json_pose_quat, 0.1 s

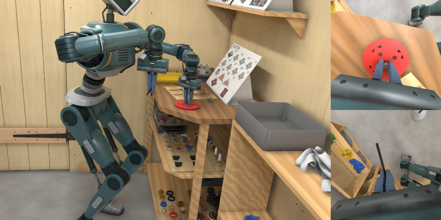R 382 -356 1027, 0 0 -100, -99 -13 0, 4. L 444 46 866, 0 0 -100, -93 36 0, 15. Base. Camera 758 -1472 1388, -25 90 -35, 95 30 7
{"right": {"position": [0.382, -0.356, 1.027], "rotation": [0.002, 0.752, -0.659, 0.001], "gripper": 0.004}, "left": {"position": [0.444, 0.046, 0.866], "rotation": [0.003, -0.568, 0.823, 0.000], "gripper": 0.015}, "base": [0.000, 0.000, 0.000]}

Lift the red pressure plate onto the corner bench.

{"right": {"gripper": 0.000}, "left": {"position": [0.443, 0.047, 0.864], "rotation": [0.003, -0.568, 0.823, 0.001], "gripper": 0.000}}
